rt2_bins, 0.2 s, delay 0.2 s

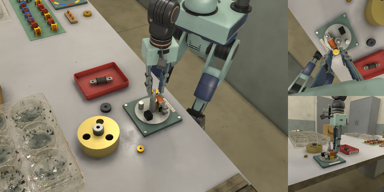R 473 92 88, 0 0 -100, 80 -60 0, 29. Base. Camera 1084 451 755, -59 -39 -71, -59 80 5

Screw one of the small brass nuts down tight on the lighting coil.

0 128 128 128 128 128 218 202 128 128 128
